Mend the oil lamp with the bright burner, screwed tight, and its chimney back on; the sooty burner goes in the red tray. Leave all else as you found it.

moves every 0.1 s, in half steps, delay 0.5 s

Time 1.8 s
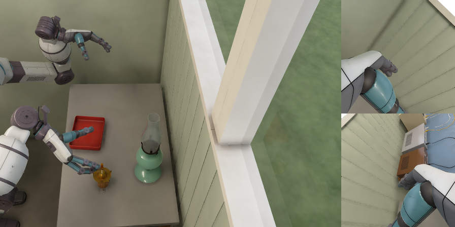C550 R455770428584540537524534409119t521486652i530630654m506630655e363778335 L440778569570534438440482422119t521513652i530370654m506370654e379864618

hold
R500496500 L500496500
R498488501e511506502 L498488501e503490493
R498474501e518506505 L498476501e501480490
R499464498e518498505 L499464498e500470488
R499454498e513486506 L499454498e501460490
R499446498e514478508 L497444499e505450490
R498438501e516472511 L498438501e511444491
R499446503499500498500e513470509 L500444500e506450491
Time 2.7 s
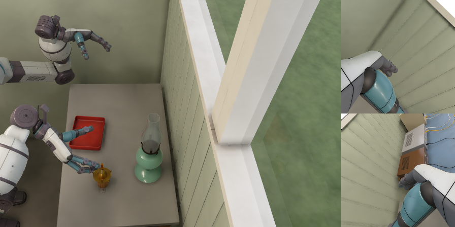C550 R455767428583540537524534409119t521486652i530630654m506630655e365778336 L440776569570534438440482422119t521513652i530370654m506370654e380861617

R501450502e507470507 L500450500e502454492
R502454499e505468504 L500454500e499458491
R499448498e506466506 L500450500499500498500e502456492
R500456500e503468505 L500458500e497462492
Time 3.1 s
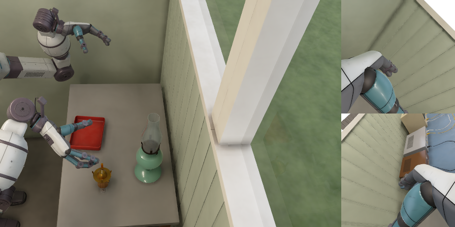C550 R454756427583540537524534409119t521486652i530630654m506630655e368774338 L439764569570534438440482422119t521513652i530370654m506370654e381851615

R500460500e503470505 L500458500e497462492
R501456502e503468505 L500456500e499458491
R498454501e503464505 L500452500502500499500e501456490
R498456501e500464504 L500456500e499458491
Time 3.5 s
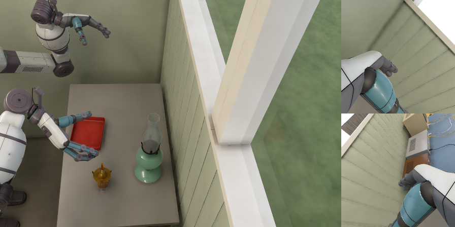C550 R454745427584540537524534409119t521486652i530630654m506630655e370767339 L440754569571534438440482422119t521513652i530370654m506370654e381841613

R499456498e500466504 L500458500e497460492
R500458500e500468504 L500460500e496462490
R500458500e500468504 L500458500e495460489
R500458500e499466506 L500458500e494460487
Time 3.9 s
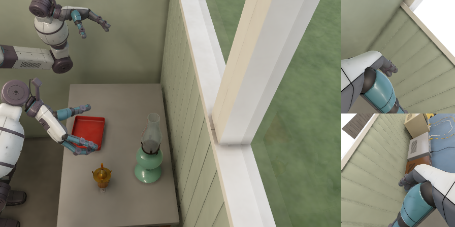C550 R454736428584540537524534409119t521486652i530630654m506630655e371761340 L440745569571534438440482422119t521513652i530370654m506370654e381833611

R500458500e499466506 L500460500e493462485
R502464499e499470506 L500464500e492466484
R503472501e495474503 L502472499e486472483
R503486501e494482502 L503484501499500503500e483484480
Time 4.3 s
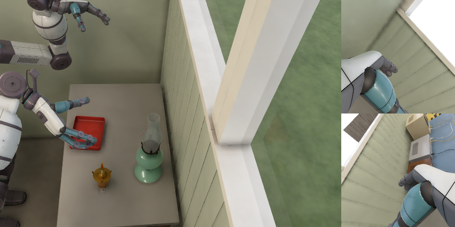C550 R454727428584540537524534409119t521486652i530630654m506630655e371754341 L439736569571534438440483422119t521513652i530370654m506370654e381825609

R503498501501500502500e499496503 L503498501e488496481
R504506500 L503504501e495504489
hold
R500494500
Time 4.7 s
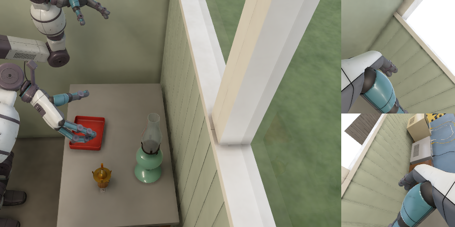C550 R454720428584540537524534409119t521486652i530630654m506630655e370747342 L440729569571534438440483422119t521513652i530370654m506370654e379818606

hold
hold
B508500500
B523500500
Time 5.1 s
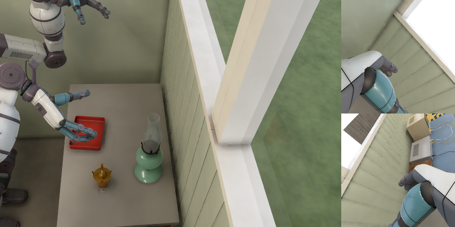C550 R455720428583541538524535409119t521486652i530630654m506630655e370747342 L440729569570534438440482422119t521513652i530370654m506370654e377818603

B539500500
B548500500
B547500500
B536500500
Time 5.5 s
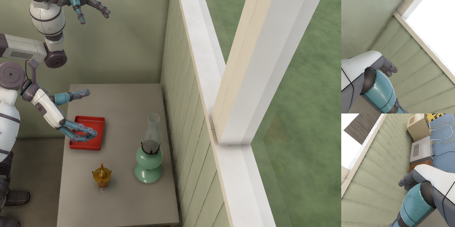C550 R455720428584540538524534409119t521486652i530630654m506630655e371747342 L440728569570534438440482422119t521513652i530370654m506370654e378818604

B517500500
hold
hold
hold
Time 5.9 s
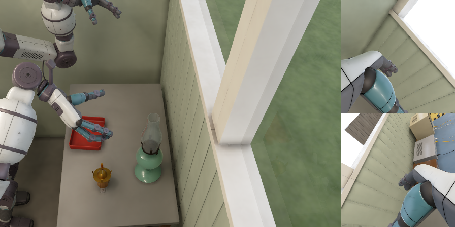C550 R474721429583541537524535409119t521486652i530630654m506630655e388747343 L460729570570535438440481422119t521514652i530370654m506370654e395818605

hold
hold
hold
hold
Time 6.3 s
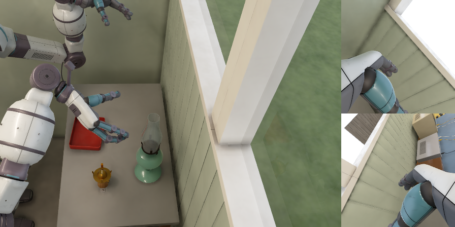C550 R476719429584540538524534409119t521486652i530630654m506630655e392747343 L462728570570534438440482422119t521514652i530370654m506370654e400818605

hold
hold
hold
R510534505501490497500t500503501i500497501m500497500 L515518483506506501500t500497501i500503501m500503500e477500531
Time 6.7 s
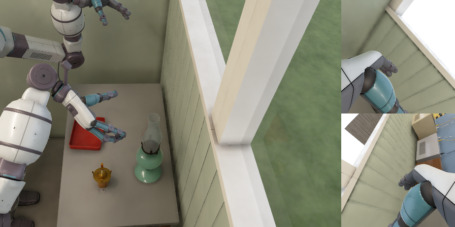C550 R478721429583541538524535409119t521486652i530630654m506630655e392747343 L464729570570535438440481422119t521514652i530370654m506370654e400818605

R514568510500478493500t500506501i500494501m500493500 L522532464511512502500t500494501i500506501m500507500e454496562
R515596512501468490500t500509501i500491501m500490500 L527544450515518505500t500491501i500509501m500510500e442484587
R516602514501464487500t500510501i500490500m500490500 L530542438517520504500t500490500i500510500m500511500e454478570
R519610514502462489500t500510500i500490500m500490500 L535548432518522505500t500495500i500504500m500505500e480488532
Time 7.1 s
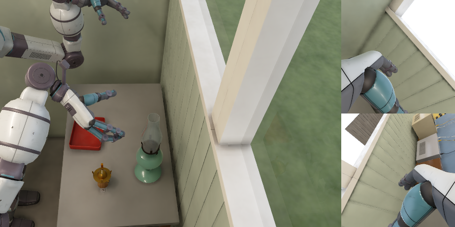C550 R477720429584540537524534409119t521486652i530630654m506630655e392747343 L462728570570534438440482422119t521514652i530370654m506370654e399818605

R524612515502462489500t500511500i500490500m500489500 L540544429519524504500t500495500i500504500m500505500
R527614513502462489500t500502500i500499500m500499500 L545544429519524504500t500496501m500502500
R529614515501460487500t500514501i500491501m500495500 L545540426518522505500t500487501i500508501m500505500
R529612515501460487500t500501500i500499500m500498500 L543536425518522505500t500499500i500501500m500501500
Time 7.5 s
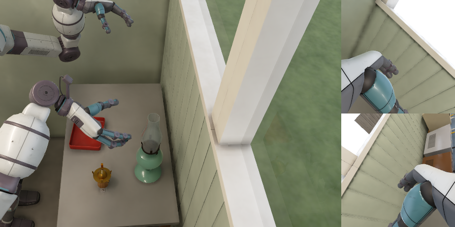C550 R480736432577536553543532416104t522496653i530619655m506620654e379755335 L467737561562542434432487427103t522504653i530381655m506380654e390815619

R529610515501462487500t500502499i500498499m500495500 L542532424519522504500t500495500i500503500m500502500
R532610513501462487500t500498499i500502499m500498500e485520498 L543532425519522504500t500506499i500497499m500499500
R536610512502462489500t501516500i500490500m500493500e499522503 L546532423519522504500
R538610511502462489500t500501500i500499500m500499500e515528509 L546530423518522505500
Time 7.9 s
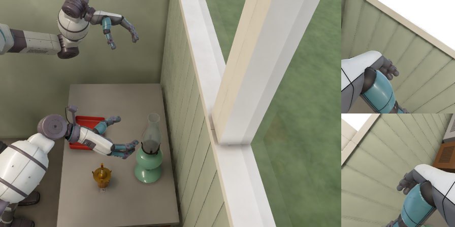C550 R485759437563530572566529431087t522505654i530612655m506613655e364761329 L475746546550554432422494438091t522497654i530385655m506385654e393814616

R536606512501464490500t500497500e527528513 L545528426518520505500
R530580509501474490500e529516512 L533520444514516503500
R520548506500484493500e525500510 L521508463507510500500
R512534504500488496500e519498507 L511506476504506500500
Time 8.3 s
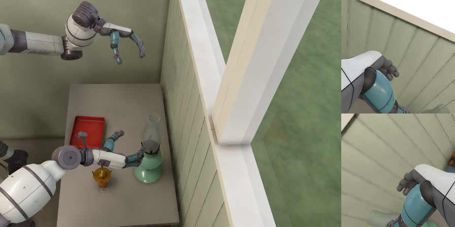C550 R490780441543525587584523452077t522511653i530608655m506608655e361766329 L483753531537565433413499450091t522497653i530385655m506385654e400811610

R510528505501488497500 L510506479506506501500
R512532504501490497500 L511508476506506501500
R517532504501490497500 L515510476506506501500
R517538504501488497500 L516510473506508501500
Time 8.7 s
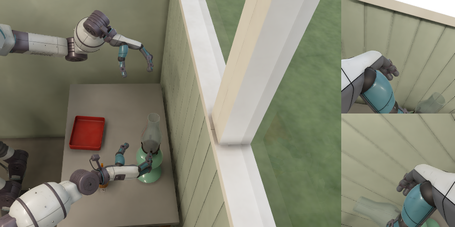C550 R496798443527522594594517469079t522508653i530608655m506608654e366769331 L490758519528572436408500461094t522499653i530385655m506385654e407808604

R519536504500486496500e550454518 L517508470506508501500
R519542504500486496500e549468521 L518508469508508502500
R518546505500484496500e548480524 L519510467508508502500
R520544506500484496500e550482527 L520510464508510502500
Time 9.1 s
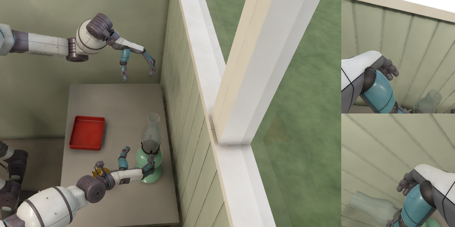C550 R498805444519520596596515478080t522508653i530608655m506608654e372766333 L493760513524575438406501465094t522499653i530385655m506385654e409806602

R531560508500478493500e570490543 L527514452509512504500
R544584513499472491500e596506565 L536520437514516503500
R552600512501466490500 L542522428517518504500
R555600512501466490500 L542524433515518505500
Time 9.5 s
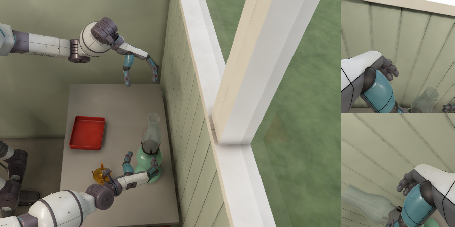C550 R501812445510520597598512487080t522508653i530608655m506608654e382759337 L496762508520578441405502470094t522499653i530385655m506385654e413804598

R545580511499470491500 L535516440514516503500
R530556509498480494500 L528514447513514501500
R519534504500486496500 L517508460510510501500
R517526504501490497500 L510504475504506500500
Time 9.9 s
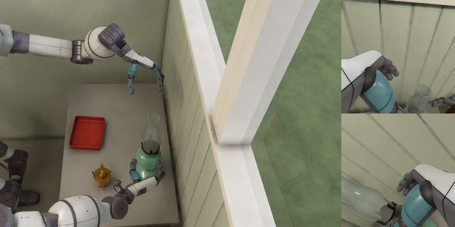C550 R508827447492520598600506507080t522508653i530608655m506608654e400760349 L501766496511584447402501481094t522499653i530385655m506385654e420800589

R511518502501494497500 L506502487502504499500
R507510503 L505502497500502500500
hold
hold
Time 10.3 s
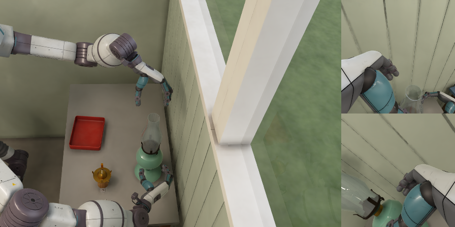C550 R515840449477520595597501524080t522508653i530608655m506608654e414768364 L508769486504589454400500491094t522499653i530385655m506385654e425794581

L497500499
hold
L502506499t500497500i500503500m500502500
L502516492t500493500i500506500m500506500
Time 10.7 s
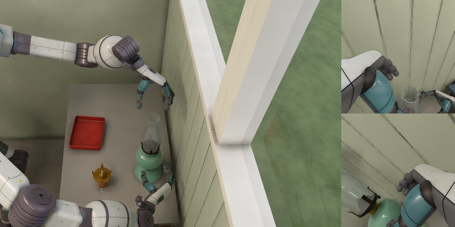C550 R517843449474520594596500527080t522508653i530608655m506608654e416771368 L509769484503589455400500493094t522499653i530385655m506385654e426794579

L502530485t500490500i500509500m500509500
L502544477t500489500i500511500m500511500e491518494
L503552472t500489500i500511500m500511500e490522492
L503552472t500489500i500511500m500511500
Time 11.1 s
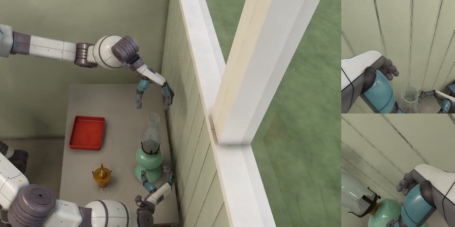C550 R516843449474520594596500526080t522508653i530608655m506608654e416771368 L508770484503589455400500493093t522499653i530385654m506385654e426794579

L501552476t500490500i500511500m500511500
L503536482t500491500i500511500m500511500
L501522487t500491500i500506500m500505500
L498512494t500503500i500499500m500505500
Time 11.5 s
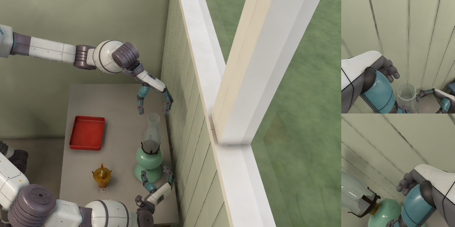C550 R517843449474520594596500526080t522508653i530608655m506608654e416771368 L509777480503589455400500493068t522486653i530398654m506398654e424797578

Lt500499500i500503500m500501500
Lt500493499i500507499m500503499
Lt501485498i500510499m500503499
Lt501484497i500509498
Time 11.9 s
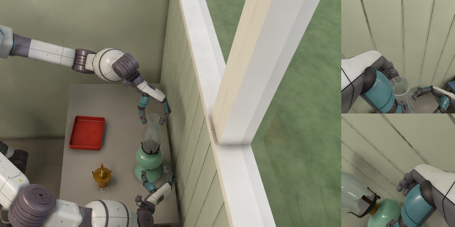C550 R517843449474520594596500526080t522508653i530608655m506608654e416771368 L510785476503589455400500493048t522478653i530408655m506410655e423802576

Lt501483497i500511498m500505499
Lm500506499
hold
Li499512498
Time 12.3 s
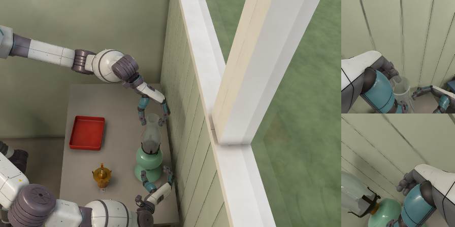C550 R516843449474520594596500526080t522508653i530608655m506608654e416771368 L509786475503589455400500493047t522477653i530409655m506411654e423802576

L502496499
L502478499
L500452500
L500420500
L498408504
L494422516500502500500e518452505
L488456534500506500500
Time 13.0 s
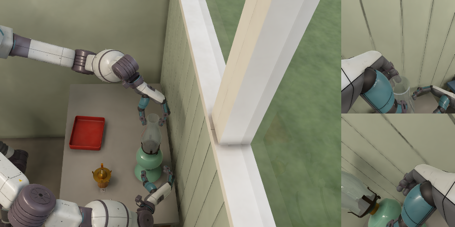C550 R516843449474520594596500526080t522508653i530608655m506608654e416771368 L509785475503589455400500493046t522477653i530409655m506411655e423802575

L481494560500512500500
L475526580500514500500
L471542592500516500500
L466550593498518501500
